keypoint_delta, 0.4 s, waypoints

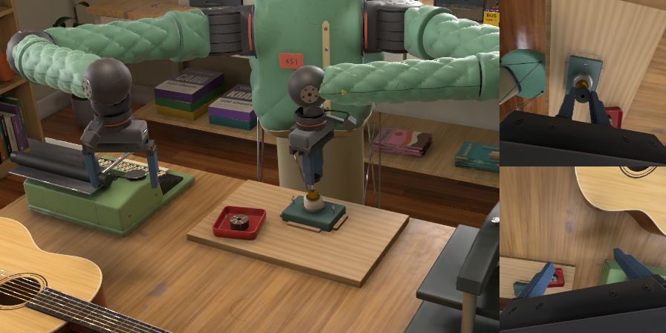R -299 717 1327, 0 100 0, -99 0 15, 110. L 78 821 1485, 1 100 0, -56 0 -83, 25. Camera 949, -4 47 88, 100 7 0

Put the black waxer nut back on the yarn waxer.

R501500500500499500500499500 L498502502512501523484501482
